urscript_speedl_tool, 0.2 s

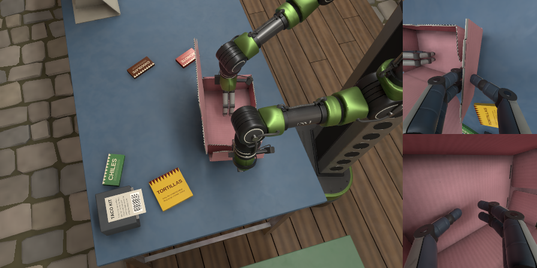R 94 1076 607, 1 86 -51, 3 -51 -86, 29, tips 0 -23 145, 12 22 147, -12 22 146. L 115 979 393, -3 93 37, 6 37 -93, 0, tips 0 8 142, 12 -6 146, -12 -5 147. Base. Camera 1105, 0 90 43, 100 0 0

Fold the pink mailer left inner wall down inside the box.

speedl(in_tool([0.000, 0.000, 0.000, 0.00, 0.00, 0.00]), a=5) # right
rq_move(136) # right
set_thumb([0.000, 0.000, 0.000]) # right
set_index([0.000, 0.000, 0.000]) # right
set_middle([0.000, 0.000, 0.000]) # right
speedl(in_tool([0.002, -0.040, 0.000, -0.09, 0.00, 0.00]), a=5) # left
rq_move(255) # left
set_thumb([0.000, 0.005, 0.003]) # left
set_index([0.000, 0.006, -0.004]) # left
set_middle([0.000, 0.006, -0.006]) # left
set_base([0.000, 0.000, 0.00])
